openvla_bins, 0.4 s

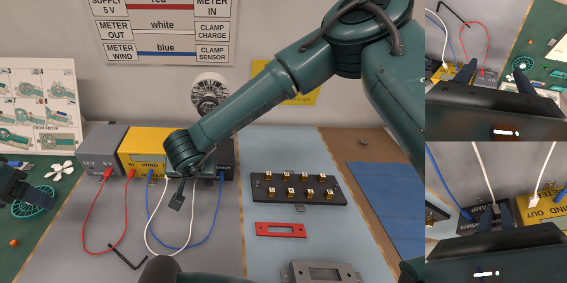R -46 93 558, 2 37 93, -100 -3 3, 19. L -339 108 371, 2 54 84, -100 -2 4, 79. Base. Camera 495, 0 -74 -67

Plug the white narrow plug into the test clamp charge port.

128 126 125 128 128 128 56 128 128 128 128 128 128 184 128 128 128
